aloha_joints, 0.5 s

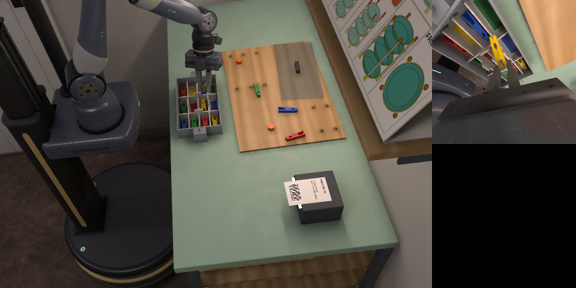R joints -14 29 100 -18 62 133, 418 25 935, -10 -31 -94, 95 -32 0, 17. Torso joints 494. Base. Camera 458 -1029 1922, -1 63 -77, 99 -8 -8
[-0.244, 0.507, 1.749, -0.321, 1.090, 2.319, 0.16, 0.494, 0.000, 0.000, 0.000]

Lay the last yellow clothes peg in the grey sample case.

[-0.487, 0.458, 1.856, -0.419, 1.091, 2.337, 0.14, 0.494, 0.000, 0.000, 0.000]
